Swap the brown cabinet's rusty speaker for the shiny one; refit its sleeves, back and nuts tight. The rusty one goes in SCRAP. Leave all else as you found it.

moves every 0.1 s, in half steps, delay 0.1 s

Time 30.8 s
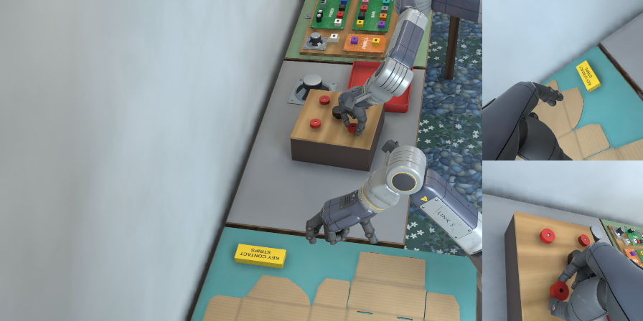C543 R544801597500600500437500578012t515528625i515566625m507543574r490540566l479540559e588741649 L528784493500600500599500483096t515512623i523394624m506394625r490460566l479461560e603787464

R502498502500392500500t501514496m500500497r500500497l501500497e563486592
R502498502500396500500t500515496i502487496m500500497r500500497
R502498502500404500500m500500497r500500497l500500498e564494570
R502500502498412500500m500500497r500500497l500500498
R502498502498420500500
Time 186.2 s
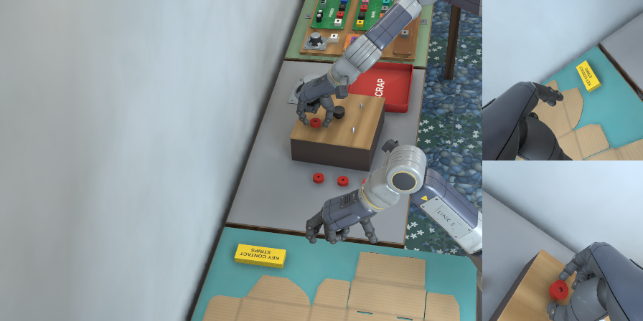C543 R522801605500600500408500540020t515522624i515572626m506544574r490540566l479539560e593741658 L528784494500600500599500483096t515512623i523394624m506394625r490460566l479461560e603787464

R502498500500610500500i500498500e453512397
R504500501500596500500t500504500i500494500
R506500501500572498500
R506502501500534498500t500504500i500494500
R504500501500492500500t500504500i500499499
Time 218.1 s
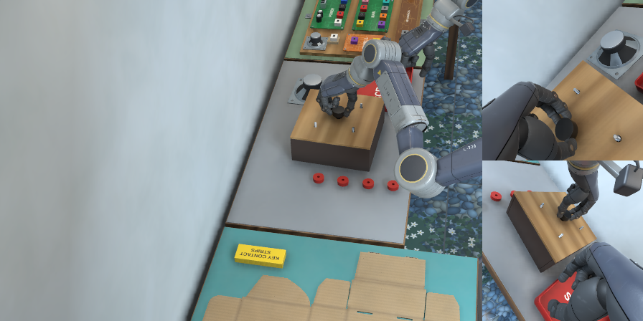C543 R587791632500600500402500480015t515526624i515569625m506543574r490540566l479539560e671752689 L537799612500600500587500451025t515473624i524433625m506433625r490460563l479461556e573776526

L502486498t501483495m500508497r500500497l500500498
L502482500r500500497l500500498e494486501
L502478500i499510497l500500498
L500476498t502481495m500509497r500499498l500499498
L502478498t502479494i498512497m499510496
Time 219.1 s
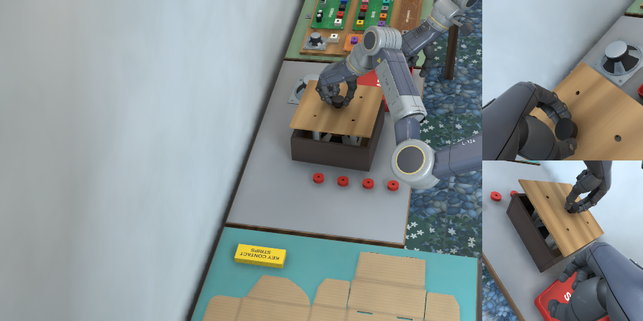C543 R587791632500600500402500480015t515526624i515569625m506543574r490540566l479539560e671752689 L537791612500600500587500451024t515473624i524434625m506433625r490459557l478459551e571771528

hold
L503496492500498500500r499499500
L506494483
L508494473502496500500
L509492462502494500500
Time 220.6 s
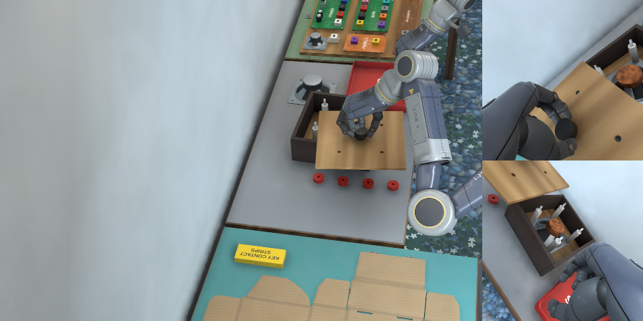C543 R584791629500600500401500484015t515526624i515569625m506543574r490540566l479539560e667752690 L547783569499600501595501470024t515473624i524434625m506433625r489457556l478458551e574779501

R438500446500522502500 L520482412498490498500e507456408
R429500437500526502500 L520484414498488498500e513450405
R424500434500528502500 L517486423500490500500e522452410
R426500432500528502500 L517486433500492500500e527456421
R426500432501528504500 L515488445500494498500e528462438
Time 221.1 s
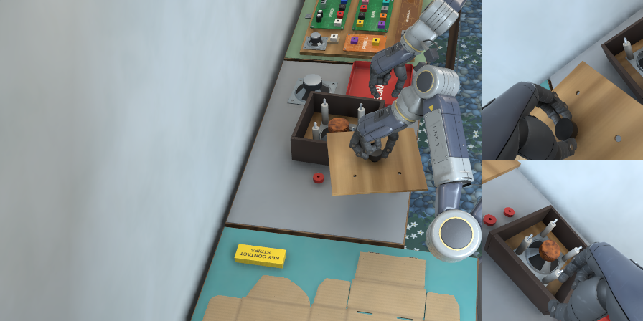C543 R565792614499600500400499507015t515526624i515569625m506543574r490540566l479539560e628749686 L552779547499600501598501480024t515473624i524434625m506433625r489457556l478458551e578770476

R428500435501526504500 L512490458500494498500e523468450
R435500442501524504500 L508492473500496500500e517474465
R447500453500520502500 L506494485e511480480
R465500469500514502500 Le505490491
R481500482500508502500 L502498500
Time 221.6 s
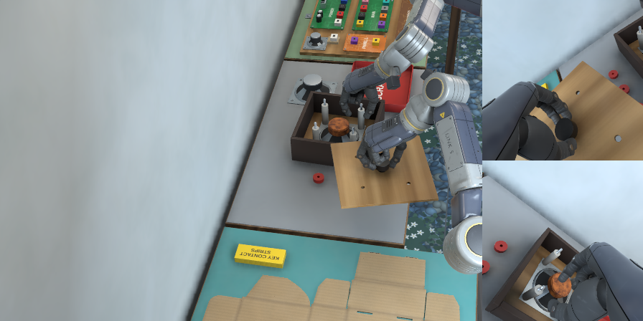C543 R547792598497600501404497529015t515526624i515569625m506543574r490540566l479539560e600747666 L554777538500600500599500483024t515473624i524434625m506433625r489457556l478458551e584761464

R493498493
R500498498
hold
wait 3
R503500504 L502498502
hold
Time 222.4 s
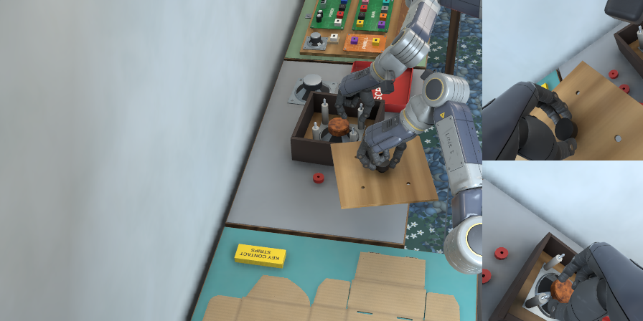C543 R545792597496600502405496531015t515526624i515569625m506543574r490540566l479539560e597747662 L554777538500600500599500483024t515473624i524434625m506433625r489457556l478458551e585761463

hold
L504496501
hold
L502498502
R502508500
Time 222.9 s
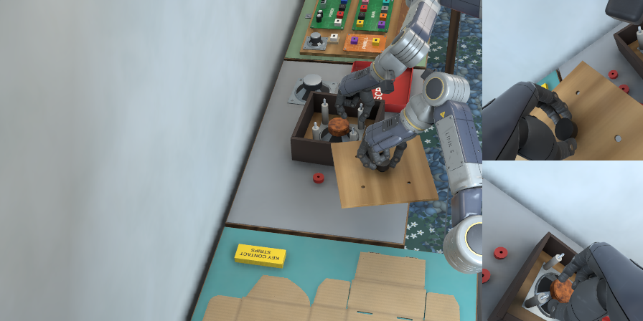C543 R545792597496600502405496531015t515526624i515569625m506543574r490540566l479539560e597747663 L554777538500600500599500483024t515473624i524434625m506433625r489457556l478458551e584761464

R502518500
R502534500
R502544500
R502546500e502522498
R502542500e505520503
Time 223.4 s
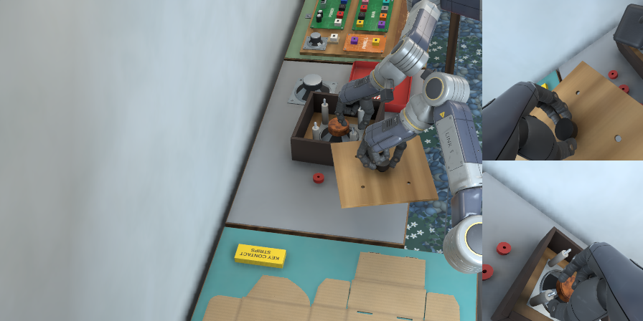C543 R545799597496600502405496531015t515526624i515569625m506543574r490540566l479539560e597752662 L554777538500600500599500483024t515473624i524434625m506433625r489457556l478458551e584761464

R502532502498500500500e504516499
R502522502e502508498 Lt503479493i497512496
Re500502498
hold
R502498500
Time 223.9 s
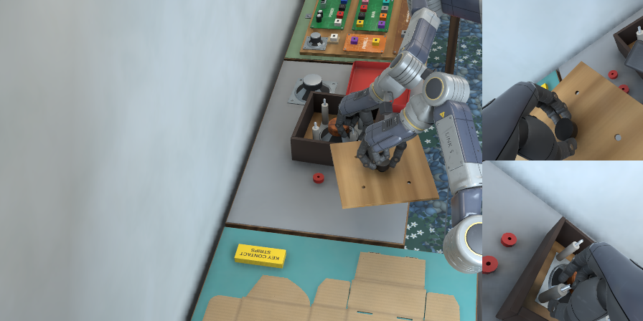C543 R545807597496600501405496532015t515526624i515569625m506543574r490540566l479539560e598755662 L554777538500600500599500483024t516473624i523434625m506434625r489457556l478458551e584761464

hold
Rt500504500i500496500
Ri500495500
Rt500504500i500495500
Rt499504500i500495500
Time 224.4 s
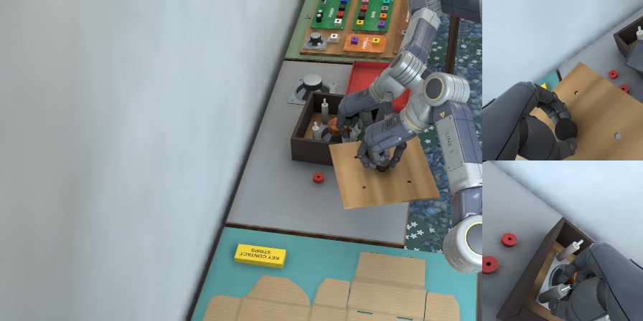C543 R545807597496600501405496531010t515529624i515565625m506543574r490540566l479539560e598755663 L554777538500600500599500483024t516473624i523434625m506434625r489457556l478458551e584761464

Ri500495500
Rt500504500i501495500
Rt501500500i500498500 Lt501479493m501510496
Rt501504499i501495499r500500499
R502498500t501506498i501494498m500500497r500500497l501500497
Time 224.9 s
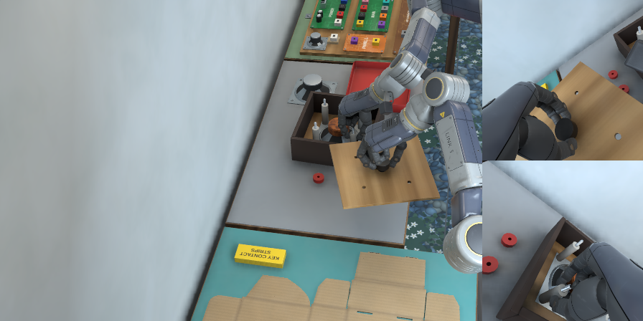C543 R545807597496600501405496531006t515531625i516561626m506543574r490540566l479539560e598755663 L554777538500600500599500483024t516473624i523434625m506434625r489457556l478458551e584761464

R502490500t500508498i501492498
R502476502t500508498m500500497r500500497
R504454501i501493498m500500497r500500497l500500497
R504436499m500500497r500500497
R502424500m500500497r500500497l500501498e494464499
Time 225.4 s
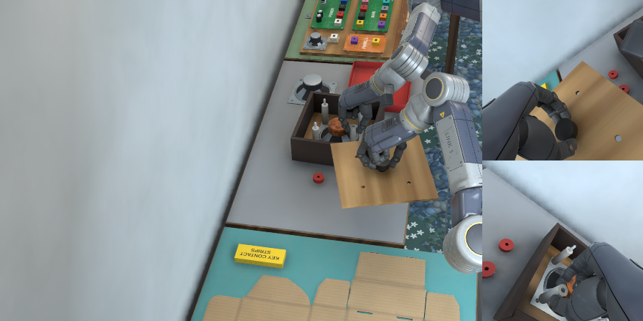C543 R545800597496600501405496531004t515533624i516559626m506544569r490540561l479539555e598752663 L554777538500600500599500483025t515473624i523434625m507434625r489457556l478458551e584761464

R498420502m500500497r500501498l500501498e494454497
R481430509500498500500
R460446514500494500500m500501498r499501499l500501499
R432472522500490500500
R413494528500486500500e500502500
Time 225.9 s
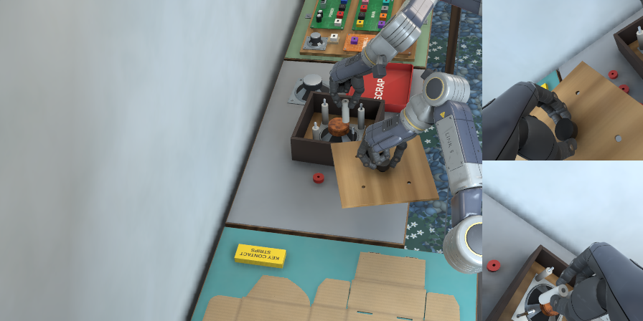C543 R538782599496600501404496528004t515533624i516559626m507544566r490541558l478540553e597743663 L554777538500600500599500483025t515473624i523434625m507434625r489457556l478458551e584761464

R407504531500484502500t501508498i501493497m500500499r500501499e497506496
R407508529500484502500t501509498i501491497l500501499e490508487
R407510529498484502500t501510497i501490497m500500498r500501498e488510484
R407512529498484502500t502511497r500501498l500501499e485512478
R415526526500486502500t502512496i502489496e479520469
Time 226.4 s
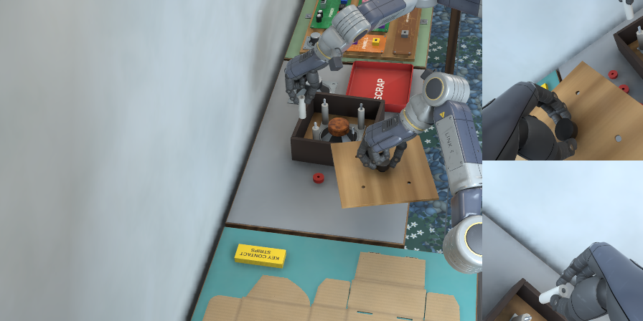C543 R511784607497600500401497514004t515533624i516559626m507545564r490542557l478542552e595744660 L554777538500600500599500483025t515473624i523434625m507434625r489457556l478458551e584761464

R428542522500488502500r500501499e481526468
R452562515500492502500t501511497e488534475
R475574510e494540483
R493576505e499538490
R500568500e501530494
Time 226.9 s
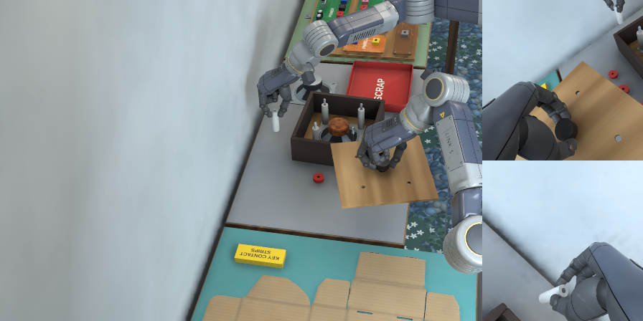C543 R497799611497600500400497506003t515533624i516559625m507545563r490543556l478542551e591751653 L554777538500600500599500483025t515473624i523434625m507434625r489457556l478458551e584761464

R504550499
R504532499
R502520500
R502516500
hold
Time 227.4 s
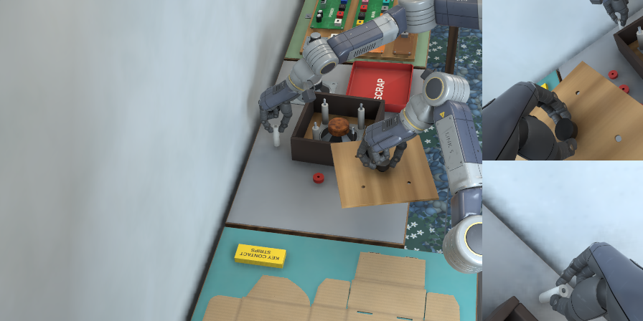C543 R497810611496600500400496506003t515533624i516559625m507545563r490543556l478542551e592757653 L554777538500600500599500483025t515473624i523434625m507434625r489457556l478458551e584761464

hold
hold
Rt501509498i501492498
Rt500503499i500497499
R502496500t500499500i500501500
R502494500t500498500i500502500
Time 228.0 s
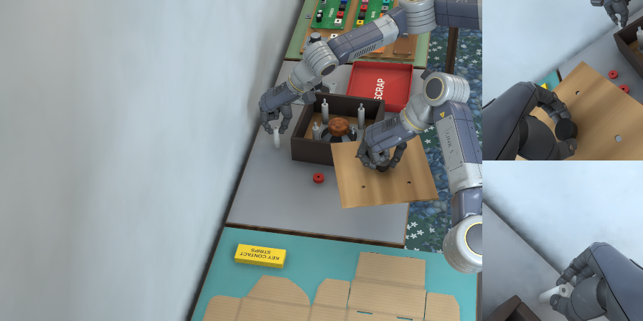C543 R497811611496600500400496506004t515533624i516559626m507545563r490543556l478542551e592758653 L554777538500600500599500483025t515473624i523434625m507434625r489457556l478458551e584761464

R502486502t500497500i500503500
R506476501t500496500i500504500
R514460502500502500500t500495500i499506500m500500502r500498504l501498503
R527448504500504500500i499505500m500499507r500499503l500499503
R558458510500508500500m500499505r500498506l500498505e524482541
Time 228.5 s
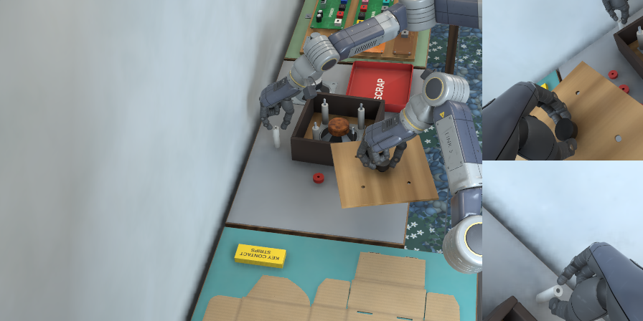C543 R498805611496600500400496507012t515528624i516565626m507545564r490542557l478541552e592755654 L554777538500600500599500483025t515473624i523434625m507434625r489457556l478458551e584761464

R587474512500512500500r500500504l500500503e538490555
R597482515500512500500m500499504r500500504l500500503e542496555
R597484517500512500500r500500502e543496550
R599484516500514498500r500500502e543498545
R599484514500514498500m500500502r500500502l501500501e542500539
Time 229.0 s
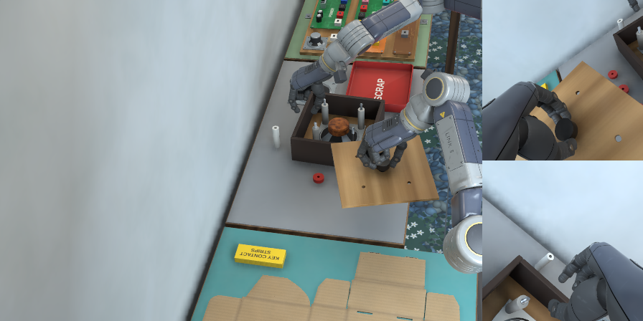C543 R519797615495600500402495517014t515526624i515568626m507543572r490541564l478540558e602753668 L554777539500600500599500483025t515473624i523434625m507434625r489457556l478458551e584761464

R599484512500512498500m499501502e539498533
R595484513500512498500r500499501l501499501e539496531
R585486512500512498500e534496526
R572488510502510498500e527498520
R551494507502506498500e518496514
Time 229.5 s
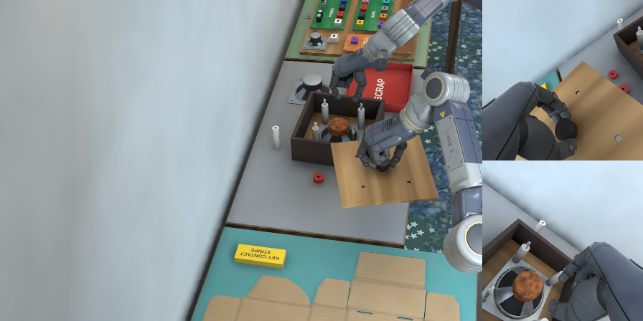C543 R545793618495600500404495529015t515526624i515568626m506543574r490540566l479540559e614752678 L554777539500600500599500483025t515473624i523434625m507434625r489457556l478458551e584761464

R529496504500504498500l500500501e509500505
R514498502e505498503
hold
hold
hold
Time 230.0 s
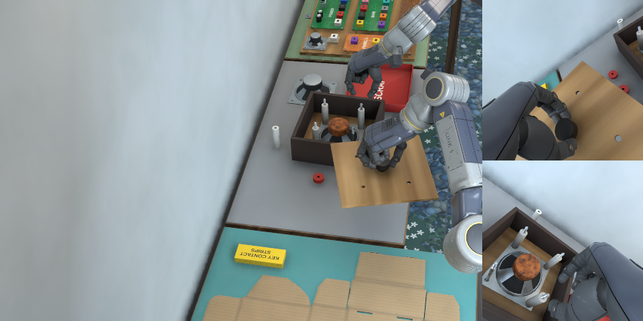C543 R553792620496600501405496532015t515526624i515568626m506543574r490540566l479539560e617751680 L554777539500600500599500483025t515473624i523434625m507434625r489457556l478458551e584761464

Li499511497m499510496
hold
R502498498
hold
hold
hold
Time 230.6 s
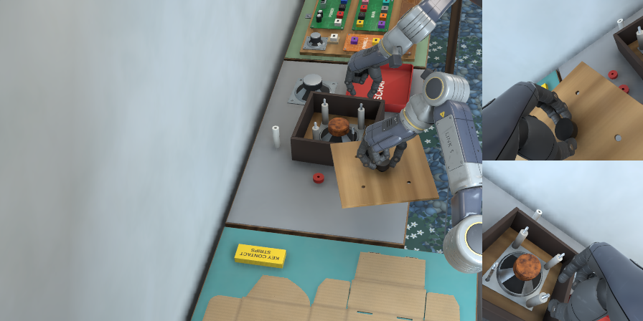C543 R553792619496600501405496532015t515526624i515568626m506543574r490540566l479539560e617751680 L554777539500600500599500483024t515473624i524434625m506434625r489457556l478458551e584761464

R500508500
R500520500
R502534500
R502544502500500502500
R500546502
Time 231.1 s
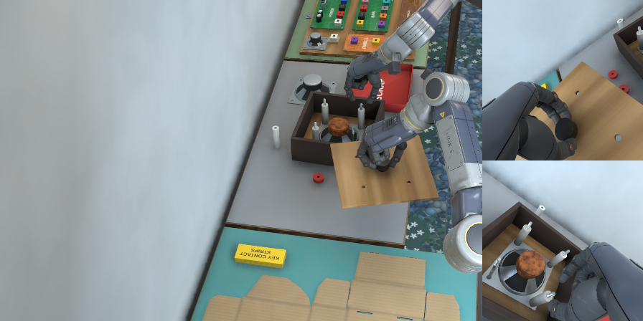C543 R552798619496600501405496532015t515526624i515568626m506543574r490540566l479539560e617754679 L554777539500600500599500483024t515473624i524434625m506434625r489457556l478458551e584761464

R502542500
R502532500
R502522500e500504498
R502510500e498498498
hold
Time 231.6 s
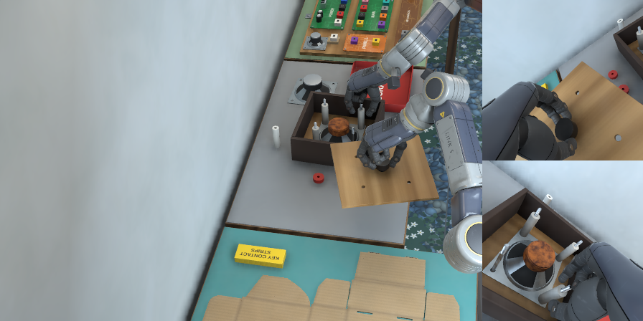C543 R552807619496600501405496532015t515526624i515568626m506543574r490540566l479539560e619759679 L554777539500600500599500483024t515473624i524434625m506434625r489457556l478458551e584761464

hold
Rt500505500i500494500
hold
Rt500505500i500494500
Rt500504500i500494500
Rt500504500i501494500
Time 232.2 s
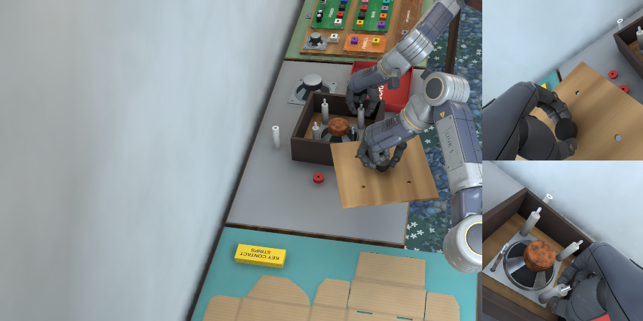C543 R552807619496600501405496532007t515531624i515562626m506543574r490540566l479539560e619759679 L554777539500600500599500483024t515473624i524434625m506434625r489457556l478458551e584761464

Rt500501499i500497499
Rt501505499i501494498m500500499r500500499l500500499
Rt501510497i501491497m501500497r500500497l500500497
R502494500t501512497i501490497l501500497
R502484500t501512497i502489497m500500497r500500497
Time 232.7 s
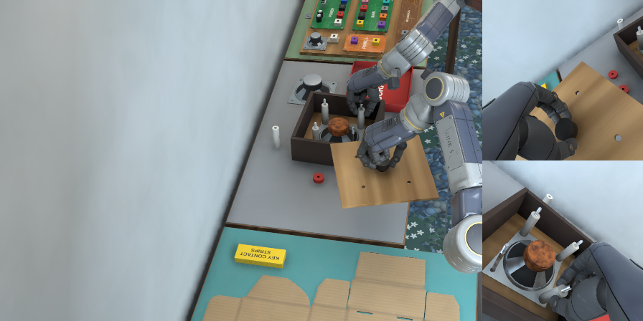C543 R552807619496600501405496532004t515532624i516559626m506544572r490540564l478539558e619759679 L554777539500600500599500483024t515473624i524434625m506434625r489457556l478458551e584761464

R502466500t501509497i502491497m500500497r500500497l501501498
R504448499t501506498i501495498m500500497l500500498
R504432499m500500497r500500497l500500498e488462498
R502422500m500500497r500501498l500501498e488456500
R490424499500498500500t500505499e485462496
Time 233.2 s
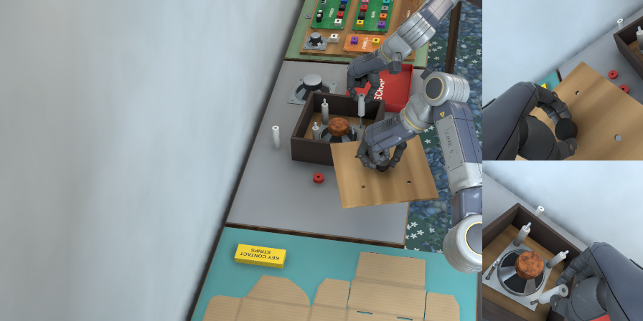C543 R552794620496600501405495532004t515532624i516559625m507544568r490540560l479540555e618754680 L554777539500600500599500483024t515473624i524434625m506434625r489457556l478458551e584761464

R472436502500496500500e483468492
R446462504500494500500e476478485
R420492505500490500500e471496480
R408508507500488500500t501507499e468506476
R404514507500488502500t502508498i501493498r499501500e466508472
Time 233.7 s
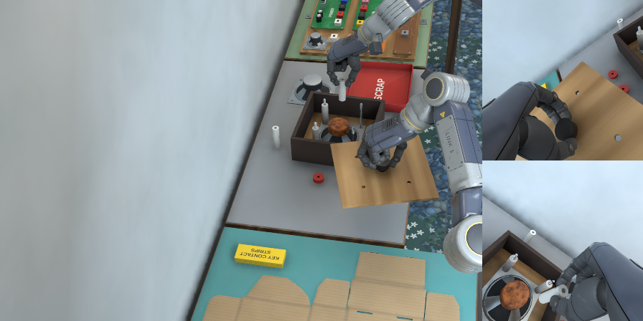C543 R537783620496600501404496526004t515532624i516559625m507544566r490541559l479541554e612747677 L554777538500600500599500483024t515473624i524434625m506434625r489457556l478458551e584761464

R404516507500488502500t502509498i501492498m500501499r499501499l500500499e466510470
R406516507500488502500t501510497i501491497m500501498r500501498l500500498e461508463
R408520507500488502500t501511497i502489497m500501498e462508463
R410528507500486502500t501512496i502488496m500500498r500501498l500501499e462512459
R422540507500488502500l500501499e468522460
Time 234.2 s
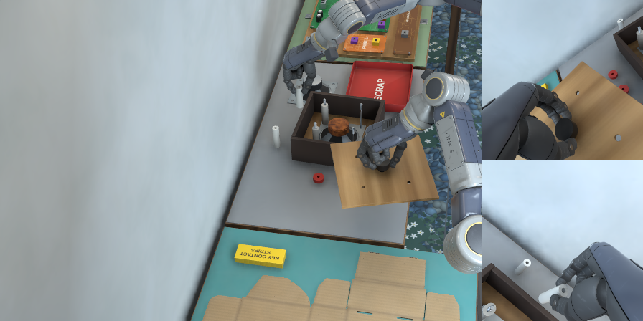C543 R511788622497600501401496514004t515533624i516559626m507545564r490542557l478541552e602748668 L554777538500600500599500483024t515473624i524434625m506434625r489457556l478458551e584761464

R444556506m500500499e477526467
R470566504r500501499
R490568501
R500558500t501509497i501490497
R504540501t501506498i500494498
